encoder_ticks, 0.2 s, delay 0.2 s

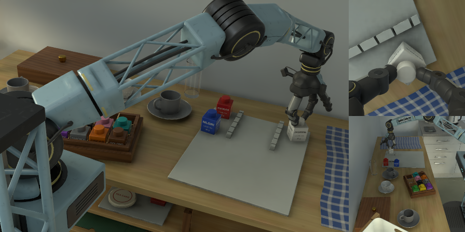R joints 40 66 26 50 -26 64 9, 858 -464 91, 5 -4 -100, 89 -46 6, 26, tips 0 -26 175, 30 118 162, 0 23 177, -30 118 163. Torso joints 583. Base. Camera -494 -529 849, 79 31 -53, 40 -91 7
2506,2803,2338,2621,1749,2776,2145,26,0,-26,175,30,118,162,0,23,177,-30,118,163,583,0,0,2048

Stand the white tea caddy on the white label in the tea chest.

2513,2773,2357,2633,1742,2799,2153,11,0,-18,172,30,105,171,0,9,172,-30,105,171,583,0,0,2048
